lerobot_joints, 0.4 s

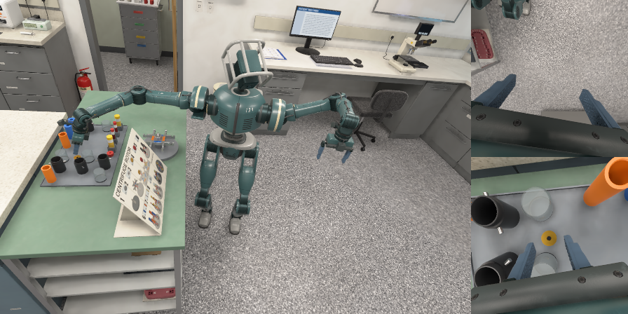R joints 68 90 -74 55 -98 69 36, 327 -794 72, 12 -32 -94, -93 -36 1, 50. L joints 11 115 4 100 117 -101 11, 336 473 284, 0 0 -100, 0 100 0, 110. Torso joints 380. Base. Camera 1307 9 1034, -76 1 -65, -9 99 13
{"right_j1.pos": 67.8, "right_j2.pos": 89.9, "right_j3.pos": -73.9, "right_j4.pos": 54.8, "right_j5.pos": -98.4, "right_j6.pos": 69.0, "right_j7.pos": 35.9, "right_grip.pos": 45, "left_j1.pos": 11.3, "left_j2.pos": 114.9, "left_j3.pos": 4.0, "left_j4.pos": 99.6, "left_j5.pos": 117.3, "left_j6.pos": -100.6, "left_j7.pos": 10.7, "left_grip.pos": 100, "t1.pos": 379.8, "forward.pos": 0.0, "left.pos": 0.0, "turn_left.pos": 0.0}

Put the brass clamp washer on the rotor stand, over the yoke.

{"right_j1.pos": 65.2, "right_j2.pos": 86.5, "right_j3.pos": -75.4, "right_j4.pos": 49.4, "right_j5.pos": -97.0, "right_j6.pos": 65.0, "right_j7.pos": 36.6, "right_grip.pos": 45, "left_j1.pos": 11.3, "left_j2.pos": 114.9, "left_j3.pos": 4.0, "left_j4.pos": 99.6, "left_j5.pos": 117.3, "left_j6.pos": -100.6, "left_j7.pos": 10.7, "left_grip.pos": 100, "t1.pos": 379.8, "forward.pos": 0.0, "left.pos": 0.0, "turn_left.pos": 0.0}
